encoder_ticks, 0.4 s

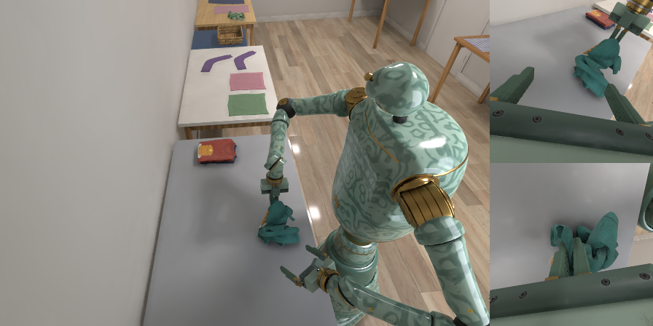R joints 69 36 -97 110 -138 81 -37, 372 -99 137, 1 16 -99, -100 -3 -2, 8. L joints -27 52 -1 129 98 -37 -41, 335 208 220, 52 -74 -43, -82 -58 1, 110. Torso joints 446. Base. Camera 502 662 1135, -1 -71 -70, -100 5 -4
2837,2454,947,3298,482,2974,1624,8,1744,2645,2041,3514,3166,1621,1576,110,446,0,0,2048

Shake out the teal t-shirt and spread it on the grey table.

2863,2522,1070,3404,573,2952,1679,7,1744,2646,2041,3514,3165,1621,1577,110,446,0,0,2048
